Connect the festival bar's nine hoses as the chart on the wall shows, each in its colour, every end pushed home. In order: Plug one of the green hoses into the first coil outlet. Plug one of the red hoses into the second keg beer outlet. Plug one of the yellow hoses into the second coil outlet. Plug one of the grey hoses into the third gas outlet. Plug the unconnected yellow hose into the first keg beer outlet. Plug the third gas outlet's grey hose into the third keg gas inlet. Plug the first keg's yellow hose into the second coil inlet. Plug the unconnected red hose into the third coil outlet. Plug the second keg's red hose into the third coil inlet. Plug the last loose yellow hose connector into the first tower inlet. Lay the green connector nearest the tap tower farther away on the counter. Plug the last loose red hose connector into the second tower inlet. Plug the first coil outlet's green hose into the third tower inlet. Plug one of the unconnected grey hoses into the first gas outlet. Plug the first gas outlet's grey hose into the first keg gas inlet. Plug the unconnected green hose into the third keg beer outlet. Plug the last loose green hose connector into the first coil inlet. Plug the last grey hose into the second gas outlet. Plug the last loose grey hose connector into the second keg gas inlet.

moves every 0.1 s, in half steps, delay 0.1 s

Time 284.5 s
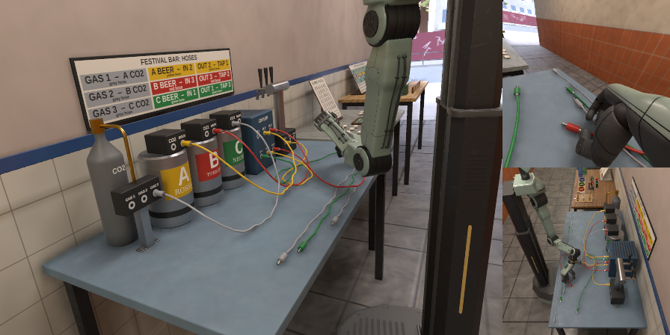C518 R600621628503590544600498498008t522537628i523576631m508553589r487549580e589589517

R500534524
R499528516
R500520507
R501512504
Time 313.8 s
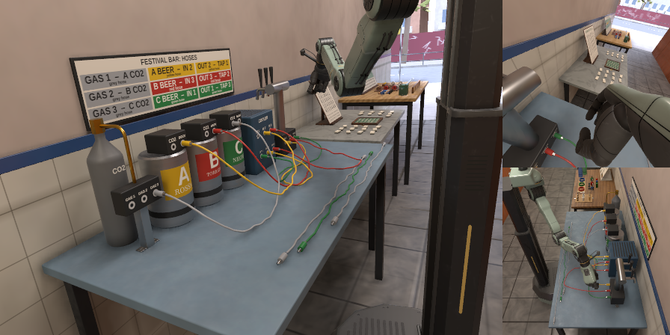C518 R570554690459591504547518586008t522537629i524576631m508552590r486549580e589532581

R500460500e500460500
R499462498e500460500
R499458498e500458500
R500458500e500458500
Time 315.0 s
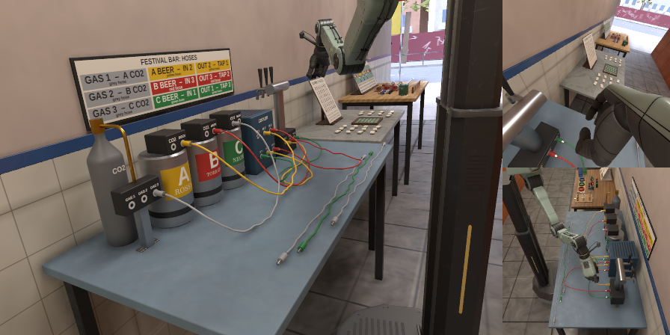C518 R570536690459591504547518586008t522537629i524576631m508552590r486549580e589513580

R495500476
R487502450500498497500
R471510428502494496500
R456514414503488493500
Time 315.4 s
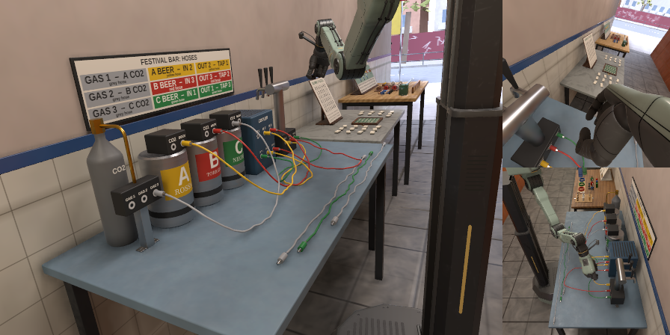C518 R569537684460591504547516587008t522537629i524576631m508552590r486549580e588518577

R446520401503484490500
R442524394503484490500
R441526390500484490500
R443524386500484490500
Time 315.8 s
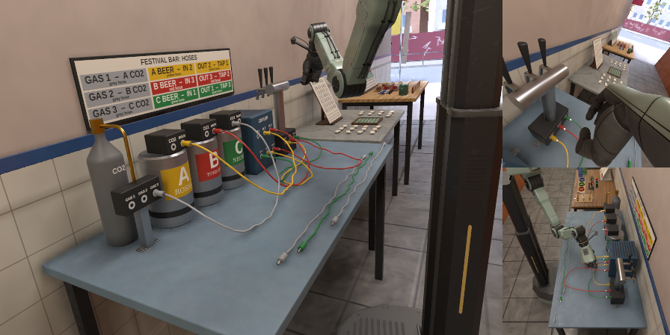C518 R557541662466594504538510592008t522537629i524576631m508552590r486549580e583532562

R445524385500484490500
R448524385500484490500
R451522383499486491500
R452524382499486491500
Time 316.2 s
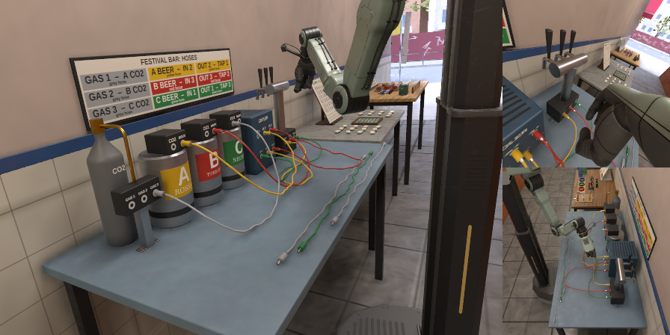C518 R546546636473596502529506596008t522537629i524576631m508552590r486549580e580543543

R455524382499484491500
R457524381497484492500
R458524380497486492500
R460524379498486494500
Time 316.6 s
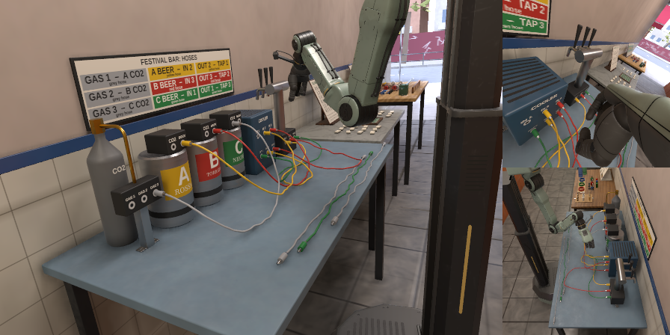C518 R537551610479598500519504598008t522537629i524576631m508552590r486549580e580550525

R461524380497484495500
R464524381497484495500
R466524380495484496500
R467524378495484496500
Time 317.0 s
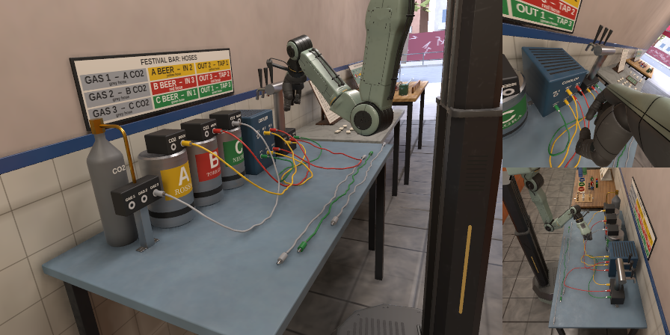C518 R529556584484599498508504600008t522537629i524576631m508552590r486549580e586553508

R468524380495484496500
R471526383495486496500
R473526387494486499500
R475524393494484499500
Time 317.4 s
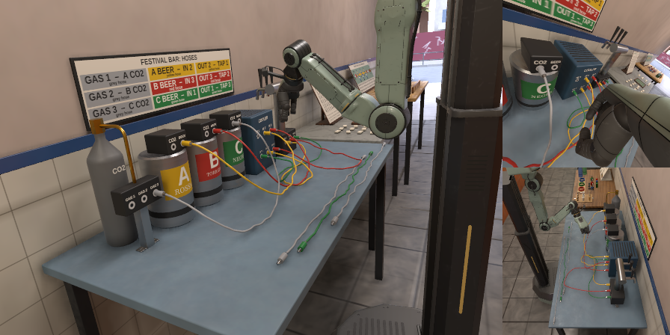C518 R523562558487599494498505600008t522537629i524576631m508552590r486549580e595554498

R476524394494484499500
R477524396494484499500
R479526395494484502500
R481526394494484502500
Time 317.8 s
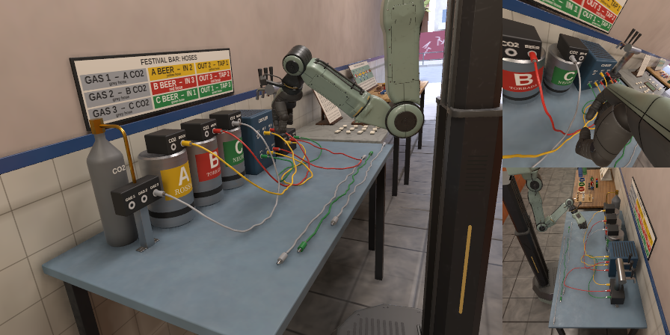C518 R518567535489599491487507599008t522537629i524576631m508552590r486549580e604554497

R481528394494482502500
R483528394492482503500
R484530391492480503500
R484532388492478503500
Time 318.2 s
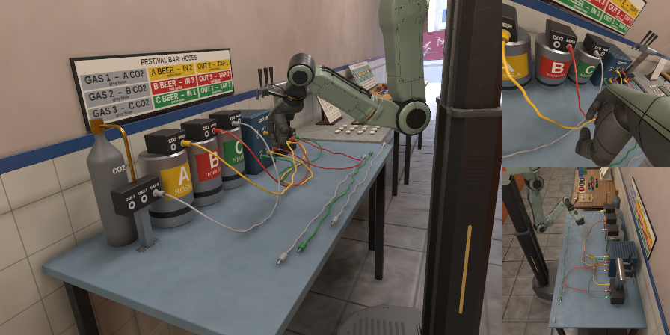C518 R514573511488598487474510596008t522537629i524576631m508552590r486549580e608553500

R485536386492478506500
R486540384491476509500
R488542383491474509500
R492546385491472509500
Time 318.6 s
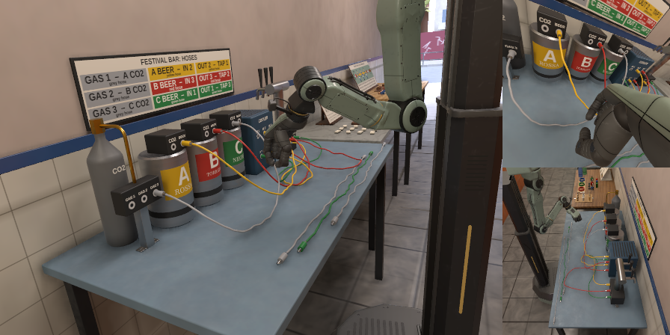C518 R511581486487597482458511590008t522537629i524576631m508552590r486549580e608553505

R493550387491470511500
R499556395490466514500
R503562404492464516500
R509570423491462519500
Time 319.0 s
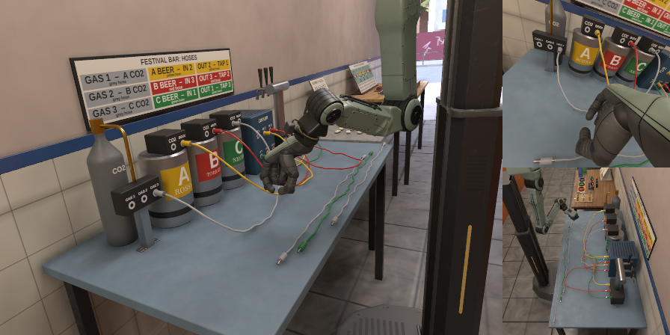C518 R510592462483595474437510577008t522537629i524576631m508552590r486549580e607553509

R515576442492458520500
R517576468494462519500
R516568491494468516500
R513556505497476512500
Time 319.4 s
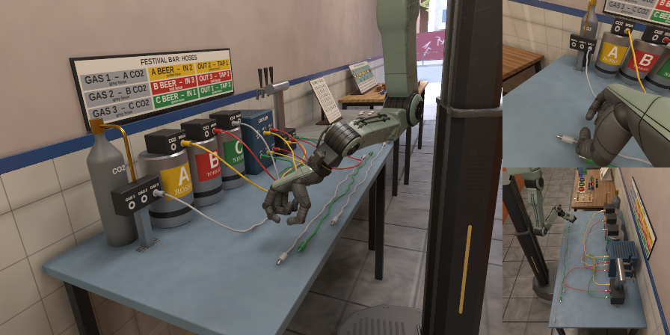C518 R512608452479592466418502557008t522537629i524576631m508552590r486549580e612551516

R511546509497486510500
R505532507
R501520502498498501500
R499510498
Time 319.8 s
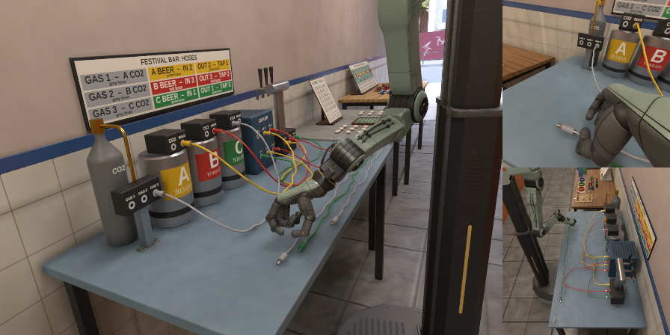C518 R514617453478590463413498549008t522537629i524576631m508552590r486549580e617549520

hold
hold
R493510490
R488522479
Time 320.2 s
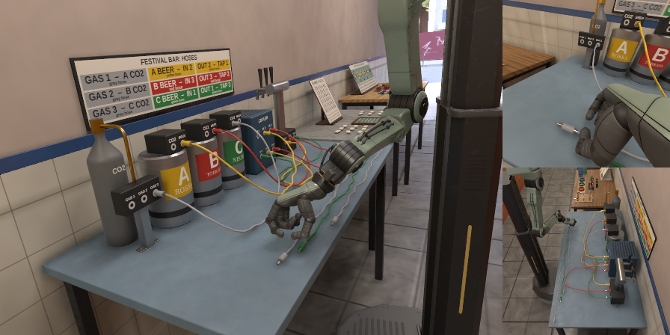C518 R513618452478590462413499549008t522537629i524576631m508552590r486549580e617549519

R484532470
R482536471
R487534478500502500500
R492528486
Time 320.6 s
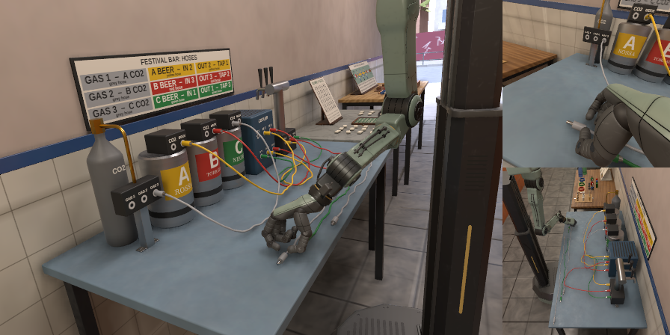C518 R510625446478590462413499549008t522537629i524576631m508552590r486549580e611551515

R494520492
R497514495
hold
Rt499499501
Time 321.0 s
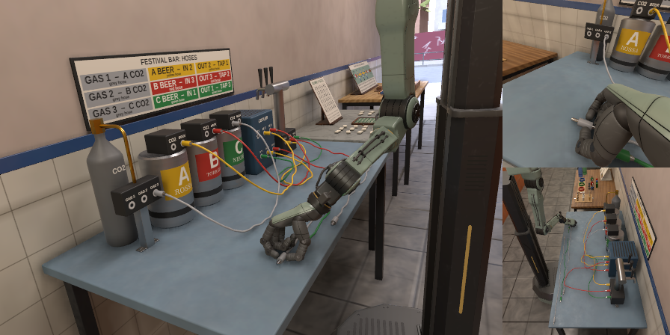C518 R509628445477590462413499549007t523538628i524576630m508552590r486549580e608552512

Rt499498501i500499500
hold
Rt499499501i500498500
Rt499503501i500495500
hold
Ri500495500
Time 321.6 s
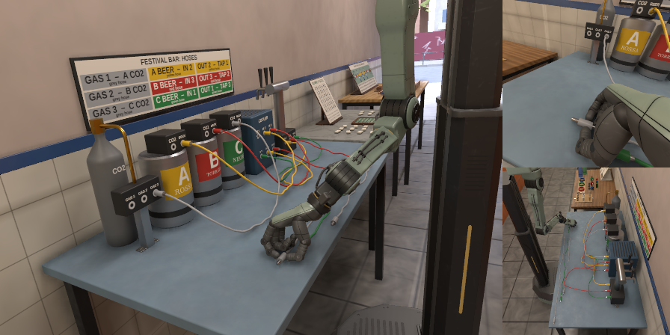C518 R509628445478590462413499549004t523539628i524573630m508552590r486549580e608552512

R498506501501500502500t499498501i500499500
Rt500506497i501493496m500500498r500500498
R501506502t501515493i503485491m500499496r500500496
Rt502521490i504481488
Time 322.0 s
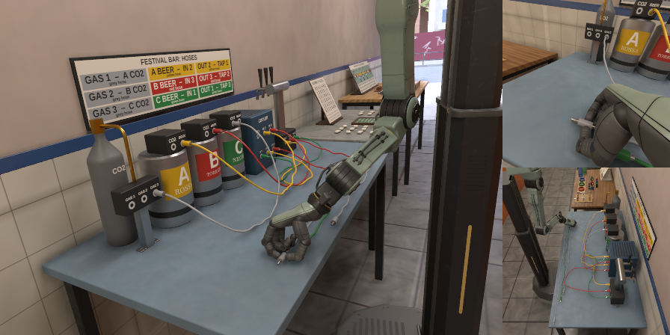C518 R509628445477590463413498549002t523540627i524570630m508552589r486549579e608552512

Rm500500496r500500496
R500504503t502521490i504481489m500500496r500500497
Rm500500496r500500497
Rm500500496r500501497
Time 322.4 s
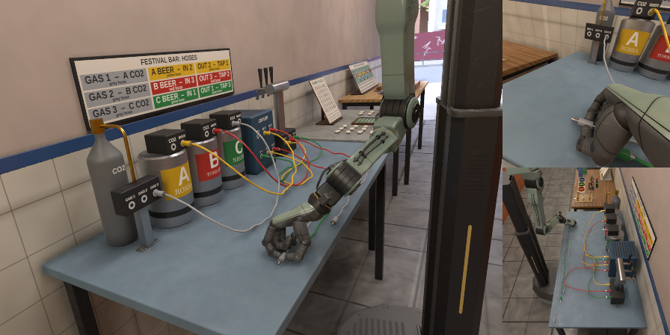C518 R509629445477590463413498549000t523542627i525569629m508552583r486549574e608552512

Rm500500496r500501497
hold
Rm500500497r500501497
hold
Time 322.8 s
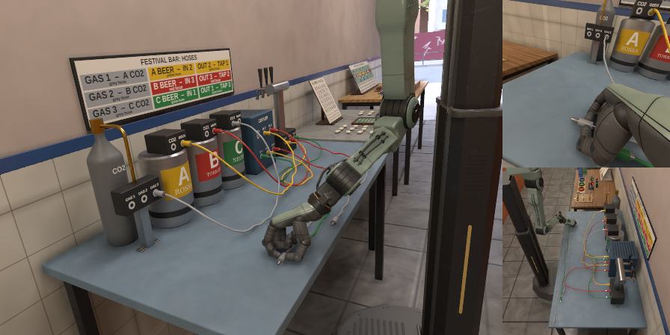C518 R509628444477590463413498549000t523542627i524569629m508552579r486550571e608552512

Rm500501498r500501498
hold
hold
R497484500500502500500m500501499r500501499
R492462499497506500500
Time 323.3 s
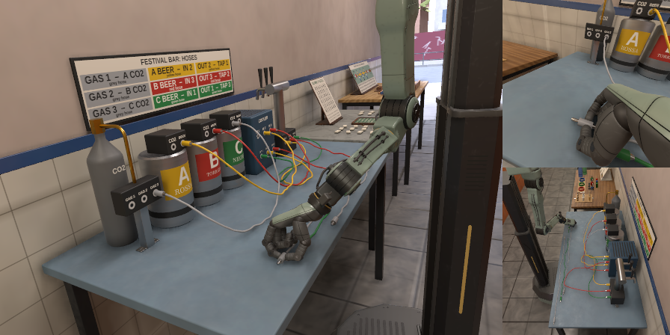C518 R509628445477590463413498549000t523542627i524569630m508553577r486551568e608552512

R482442498493518500500
R472436503489530498500t502517492i503484491m500501499
R457436501484536499500t502512494i503487494r500501499
R444438501482540498500t502514493i502486493
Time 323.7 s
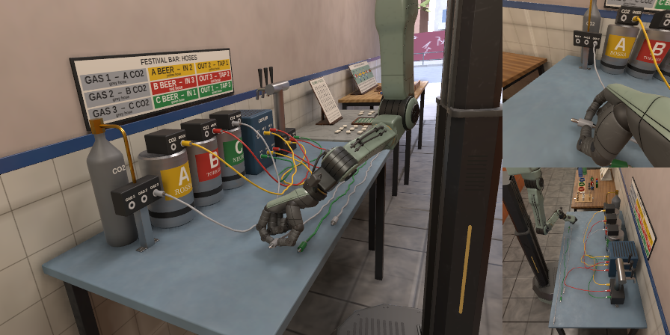C518 R504616445471587461422503563001t522542628i527569630m508554575r486552567e607552512

R433442499483542497500t503516491i500484491
R424444497483542497500t503519490i500482489r500499500
R419448494483540497500t504521488i502480488
R417452493482540496500
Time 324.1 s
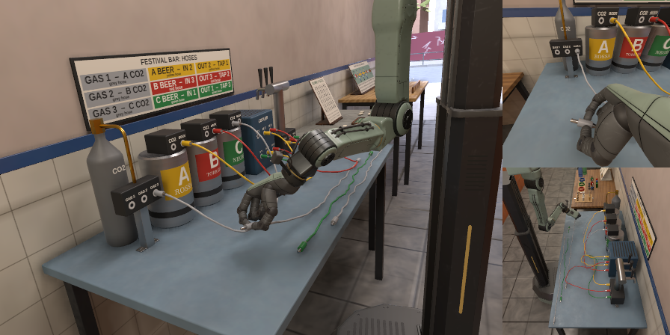C518 R488603444460582459445514582001t522542628i527569630m508555575r486552567e598554502

R414454493482540496500
R412458494482538496500i504481488
R412460497482538496500
R413466498481538494500
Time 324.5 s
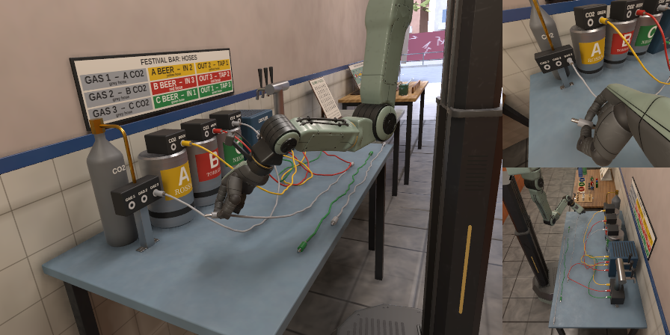C518 R469593443451578461472529592001t522542628i525569630m508555575r486552567e581553489

R411470499483538493500
R412476504481540491500
R412482511480540492500
R415490519481538491500
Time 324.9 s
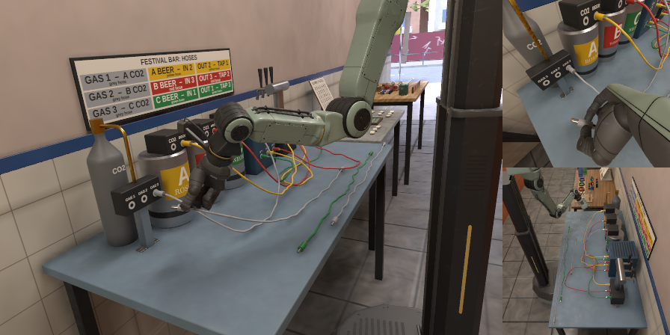C518 R449587443444575465502543590001t522542628i525569630m508555575r486552567e560546478

R421498527480538490500
R426506533480538490500
R436514538483534490500
R449516539487526492500
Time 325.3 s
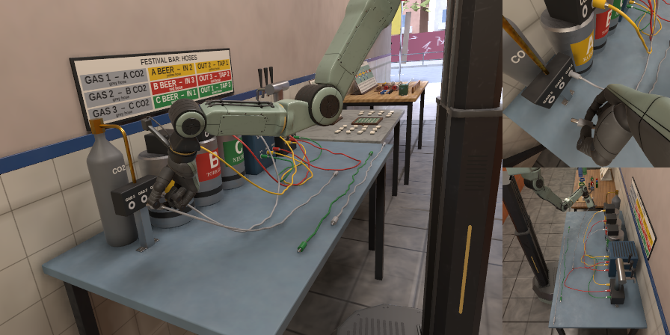C518 R431588450441575471530555578001t522542628i525569630m508555575r486552567e540535474

R463512534492516496500
R471508525496508498500
R480504517
R489500508
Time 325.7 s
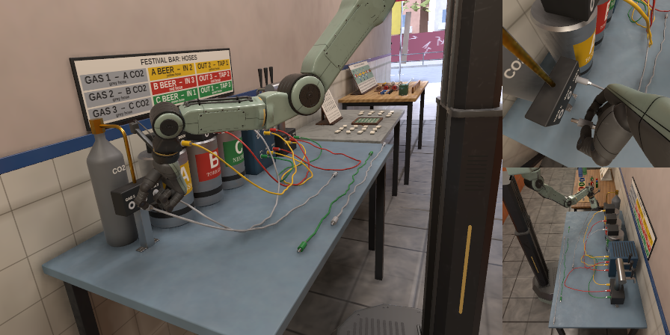C518 R423591457440575473540558571001t522542628i525569630m508555575r486552567e530527475

R495500503t504519489i503482490
Rt504515492i502486493m500500499r500501500
Rt503511494i501490495r500501499
Rt502509496i501492496
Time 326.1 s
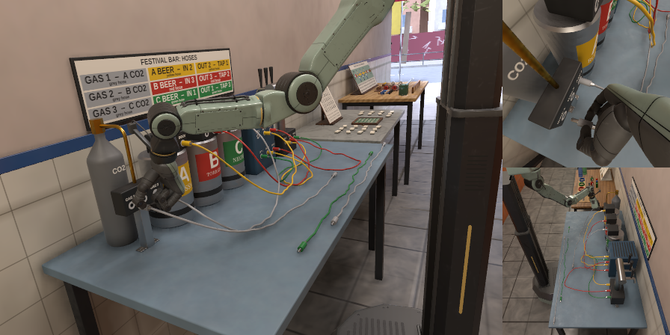C518 R422591457440575473540557571001t523542628i524569630m508555575r486552567e528526476

Rt502509496
Rm500500501r500500501
hold
hold
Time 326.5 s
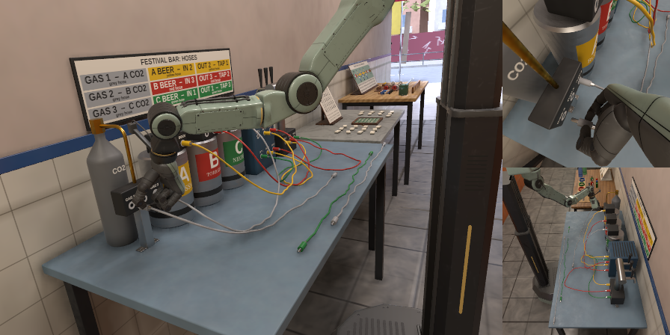C518 R422591457440575473540557571002t524541628i524570631m508555575r486553566e528526476

hold
hold
hold
hold
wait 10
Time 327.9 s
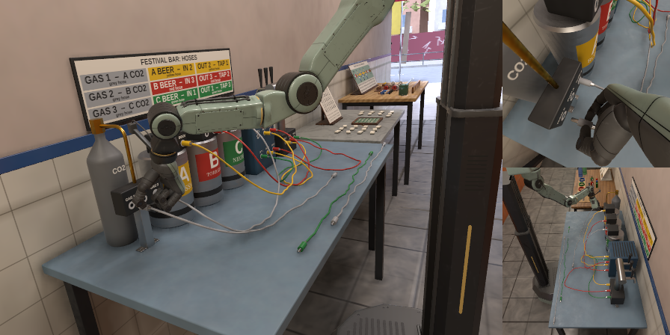C518 R422591457440575473540557571002t524541628i524570631m508555575r486553567e528526476

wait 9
R498498501
R493500505
R487502509
R485500510
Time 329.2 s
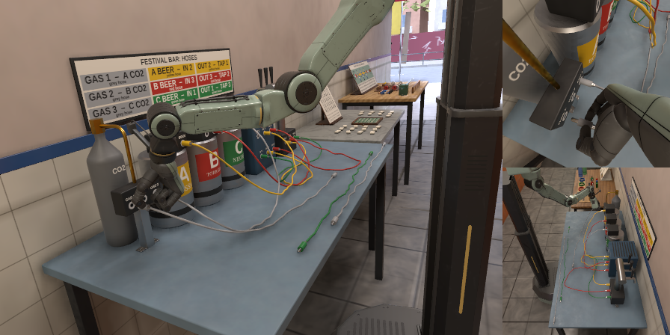C518 R421591458440575473540557571002t524541628i524570631m508555575r486553567e528526476

R486498508
R489498505
R492500506500502500500
R493498505503506505500
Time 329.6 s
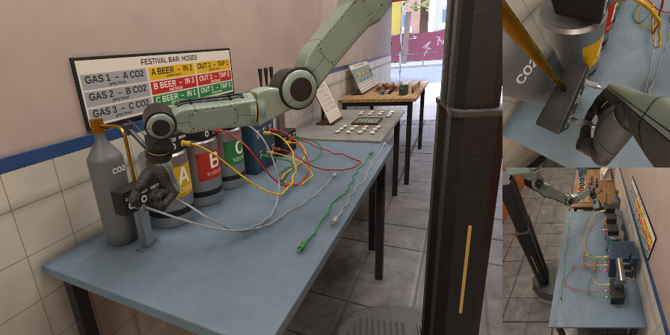C518 R418591460440575473540557571002t524541628i524570631m508555575r486553567e525523476

R496494501506510508500
R499496498507514510500
R497498500505514511500
R494498499
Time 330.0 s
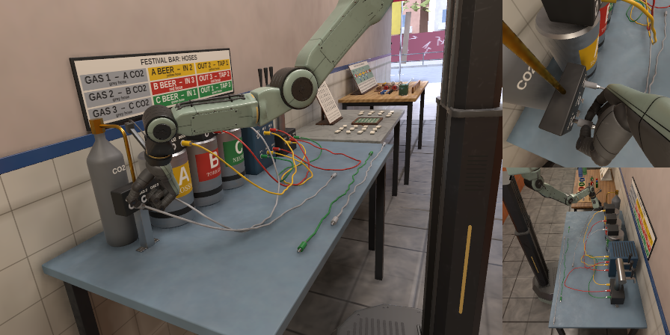C518 R417591460434572481543557570002t524541628i524570631m508555575r486553567e525523475

R494498502501502502500
R495496506t501510495i502488493r500499500
R494496509t502513494i503486492
R493498507t502515493i503484491
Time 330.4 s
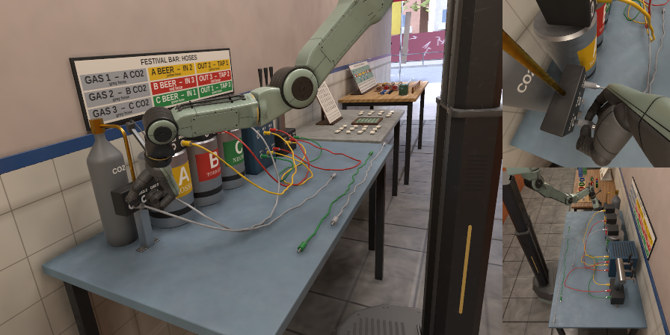C518 R417590461432572483543557570001t523542627i524570631m508555575r486552567e525523474

R491500504t502518491i504481489
Rt502520489i504479487
Rt503521489i505478487
hold
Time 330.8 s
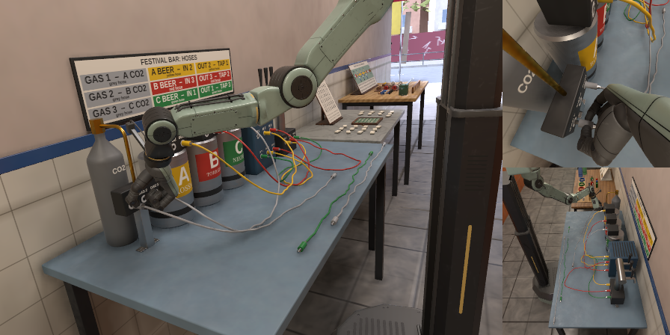C518 R416591461432572484543557570001t522542628i525570630m508555575r486552567e524522474

hold
hold
hold
R494496499499506498500
R492494499497510495500
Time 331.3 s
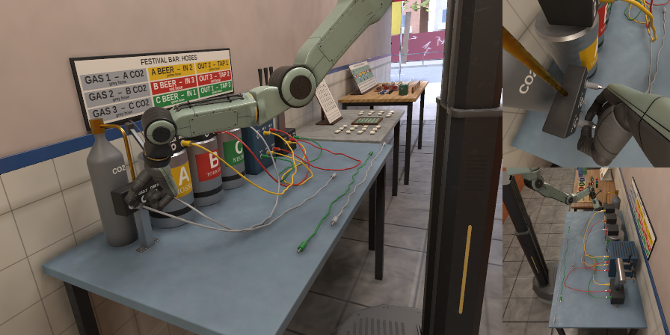C518 R416591461432571484543557570001t522542628i524569631m508555575r486552567e524522474

R486492505498506497500
R482490513
R479490515
R474494516
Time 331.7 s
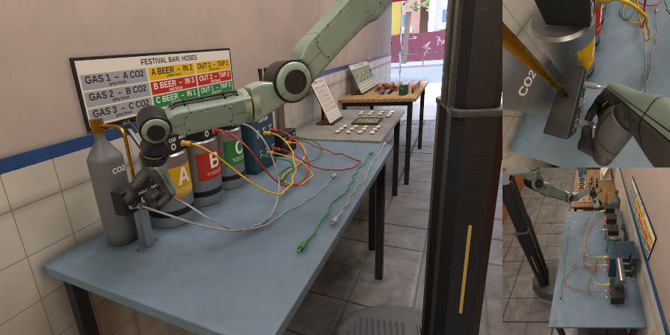C518 R415590461433573486548557567001t521542628i524570631m508555575r486552567e521518473

R470494519
R469492522
hold
R478492513
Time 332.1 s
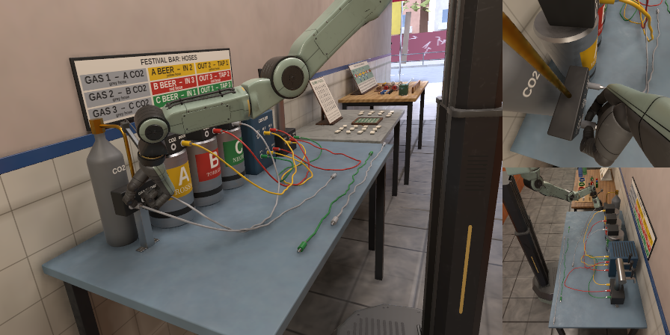C518 R413590462433573486548557567000t517543627i524570632m508555575r486552567e519516474

R493492505
R504494499
R511498495
R514500492
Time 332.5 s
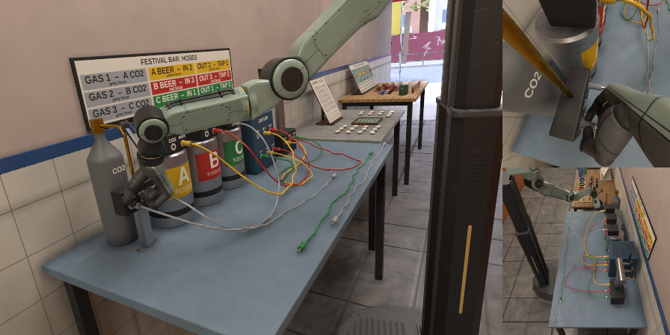C518 R413590463432572486548557567000t518543628i524570632m508555575r486552567e520517474

R513500493t506522488i505478485
R511498492
hold
hold
